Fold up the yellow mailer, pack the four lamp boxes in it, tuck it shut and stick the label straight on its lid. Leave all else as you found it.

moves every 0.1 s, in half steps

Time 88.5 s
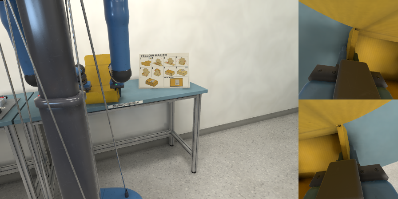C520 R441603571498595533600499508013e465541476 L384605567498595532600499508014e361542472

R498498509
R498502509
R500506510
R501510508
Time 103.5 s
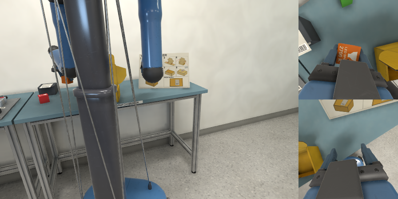C520 R498566569498586550599506492078e503540464 L346574586503594534595507470062e391541506

L554482395465474538500
L571494413461474540500
L589502442471476531500
L610506480497482508500
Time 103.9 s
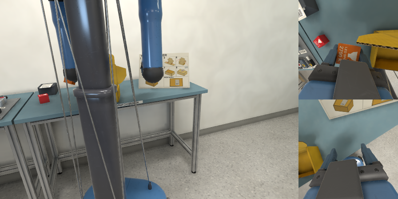C520 R498566569498586550599506492078e503540464 L362571568472596508595529485062e399541490

L625512506516488490500
L630512519525490481500
L634512521527490478500
L635510522527490478500
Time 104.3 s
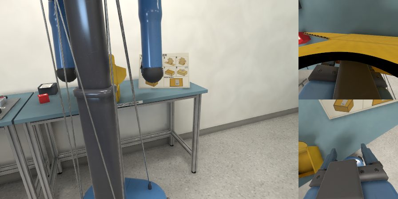C520 R498566569498586550599506492078e503540464 L390574570480596521598520498062e394540482

L634510521526492477500
L629510520526492477500
L612508519522492479500
L584506513515496484500
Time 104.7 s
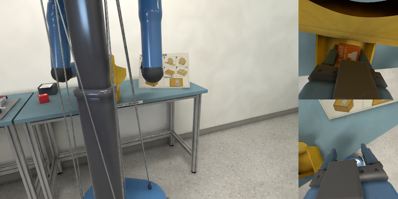C520 R498566569498586550599506492078e503540464 L415575574491593537600507507062e388540483

L552504508510498490500
L523502503
hold
hold
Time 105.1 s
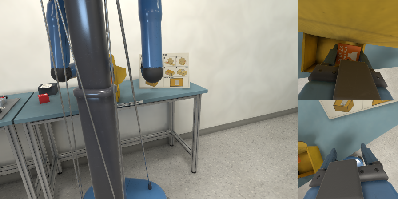C520 R498566569498586550599506492078e503540464 L424576576496591542600501509062e387540484

hold
L500520500
L503540500
L501550498
